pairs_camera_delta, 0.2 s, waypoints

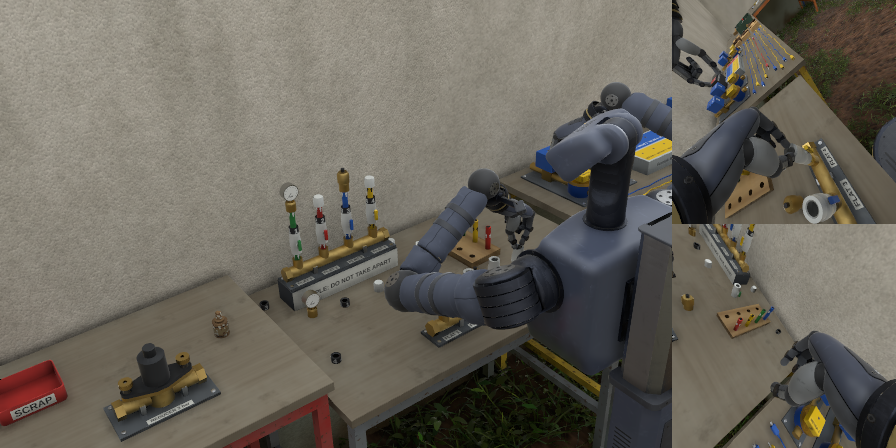R 619 -165 2007, 7 86 50, -88 -19 45, 17, tips 15 25 125, 15 70 125, 7 43 74, -10 41 66, -22 39 60. L 456 45 1858, 9 86 51, -85 33 -42, 1, tips 15 -34 124, 16 -56 124, 7 -44 74, -10 -40 66, -21 -39 60. Base. Camera 1173, -8 -86 -50

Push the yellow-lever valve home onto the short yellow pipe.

R: position x=-1 y=+0 z=+2 rotation rx=-0.1 ry=+0.0 rz=-0.1 grip=-1 thumb thumb_x=+0 thumb_y=+0 thumb_z=+0 index index_x=+0 index_y=+0 index_z=+0 middle middle_x=+0 middle_y=+0 middle_z=+0 ring ring_x=+0 ring_y=+0 ring_z=-1 little little_x=+0 little_y=+0 little_z=+0 | L: position x=-1 y=+17 z=+11 rotation rx=-0.7 ry=-0.3 rz=+0.5 grip=+4 thumb thumb_x=+0 thumb_y=+1 thumb_z=+0 index index_x=-1 index_y=-7 index_z=+2 ring ring_x=+0 ring_y=+0 ring_z=+0 little little_x=+1 little_y=+0 little_z=+0 | base forward=+0 left=+0 turn_left=+0.0
